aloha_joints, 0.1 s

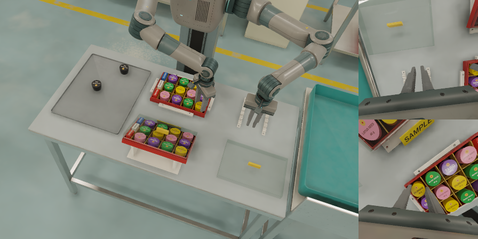R joints 97 -9 -104 79 -80 76 -50, 540 191 43, 0 0 -100, -69 -73 0, 46. L joints 107 62 -110 97 -83 84 35, 596 447 102, 0 0 -100, 2 -100 0, 17. Torso joints 637. Base. Camera 1521 318 1277, -57 -13 -81, -33 94 8
[1.875, 1.079, -1.916, 1.693, -1.442, 1.475, 0.606, 0.13, 1.697, -0.165, -1.813, 1.384, -1.396, 1.335, -0.870, 0.36, 0.637, 0.000, 0.000, 0.000]

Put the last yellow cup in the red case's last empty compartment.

[1.875, 1.079, -1.916, 1.692, -1.442, 1.475, 0.606, 0.13, 1.693, -0.165, -1.816, 1.381, -1.400, 1.332, -0.871, 0.35, 0.637, 0.000, 0.000, 0.000]
